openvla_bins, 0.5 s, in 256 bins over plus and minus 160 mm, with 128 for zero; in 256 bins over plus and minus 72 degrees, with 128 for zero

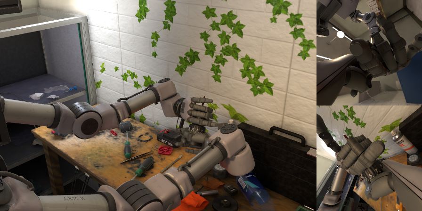R 62 96 1050, -94 -9 32, 33 -11 94, 0, tips 31 61 103, 26 108 122, 5 33 96, -11 54 122, -40 102 103. L 177 46 1013, 89 17 -41, 41 3 91, 0, tips 28 -67 93, 25 -92 126, 5 -29 83, -10 -23 78, -40 -102 103. Base. Camera 1462, -3 -90 -43

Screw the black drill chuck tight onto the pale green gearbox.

134 129 128 127 133 128 0 128 128 128 128 128 128 128 128 128 128 128 128 128 128 128 123 127 133 128 120 127 0 128 128 128 128 128 128 128 128 128 128 128 128 128 128 128 128 128 128
